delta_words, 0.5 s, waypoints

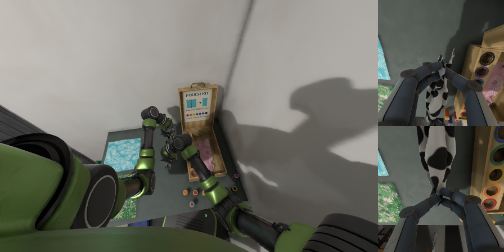R -117 766 284, -8 100 -1, 99 8 15, 0, tips 0 -8 145, 12 6 145, -12 6 145. L -144 767 473, -1 100 0, 99 1 15, 0, tips 0 9 145, 12 -6 145, -12 -6 145. Base. Camera 918, 0 82 58, 100 0 0

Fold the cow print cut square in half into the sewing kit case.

R right 56 up 7 near 17 tipright 3 open 1t500502499i500498499m500498499 L right 55 up 7 near 16 tipright 1t500497499i500502499m500502499 B500500500
